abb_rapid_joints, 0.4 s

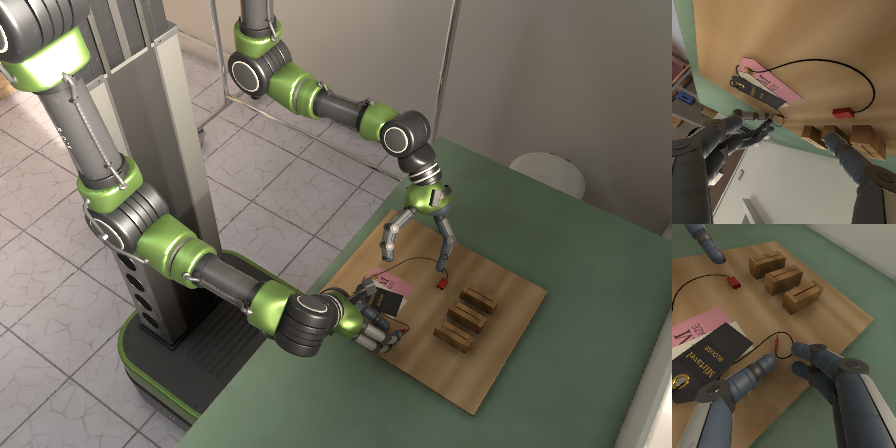R joints -4 2 87 49 -91 18, 544 -43 856, 55 50 -67, 79 -58 22, 16, tips 0 -17 146, 12 16 146, -12 15 147. L joints 1 -10 105 17 -50 -126, 515 99 896, 27 -74 -62, 79 54 -30, 90, tips 0 54 146, 12 -53 147, -12 -53 147. Torso joints 696. Base. Camera 786 -572 1865, -35 52 -78, 82 58 1
T_ROB_R: MoveAbsJ [-3.8,2.4,86.8,48.9,-91.2,17.8], vmax, fine, tool0;
T_ROB_R: g_MoveTo 15.9;
T_ROB_R: Set_thumb [0.0,-17.4,145.5];
T_ROB_R: Set_index [11.5,16.3,146.4];
T_ROB_R: Set_middle [-11.5,14.9,146.6];
T_ROB_L: MoveAbsJ [0.7,-10.0,105.3,17.1,-49.8,-126.3], vmax, fine, tool0;
T_ROB_L: g_MoveTo 89.6;
T_ROB_L: Set_thumb [0.0,53.8,145.9];
T_ROB_L: Set_index [11.5,-53.0,146.8];
T_ROB_L: Set_middle [-11.5,-52.8,147.1];
Set_torso [695.9];
Set_base [0.0,0.0,0.0];

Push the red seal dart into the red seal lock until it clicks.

T_ROB_R: MoveAbsJ [-7.7,3.6,93.6,46.3,-93.8,44.5], vmax, fine, tool0;
T_ROB_R: g_MoveTo 14.4;
T_ROB_R: Set_thumb [0.0,-16.8,145.6];
T_ROB_R: Set_index [11.5,15.4,146.5];
T_ROB_R: Set_middle [-11.5,15.3,146.6];
T_ROB_L: MoveAbsJ [-1.0,-10.9,103.4,15.5,-39.5,-134.8], vmax, fine, tool0;
T_ROB_L: g_MoveTo 90.1;
T_ROB_L: Set_thumb [0.0,53.8,145.8];
T_ROB_L: Set_index [11.5,-52.6,146.7];
T_ROB_L: Set_middle [-11.5,-52.4,146.9];
Set_base [-0.1,-0.2,0.0];
